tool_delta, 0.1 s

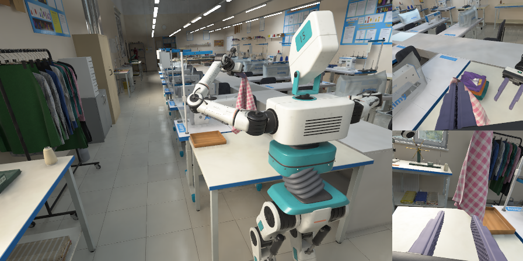R 498 452 1370, -97 25 2, 2 -1 100, 51. L 293 198 1396, 61 46 65, 73 0 -69, 2. Base. Camera 743, -2 37 93, 100 5 0

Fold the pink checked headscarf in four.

R502499501503499500500 L500500499491500505501 B500500500
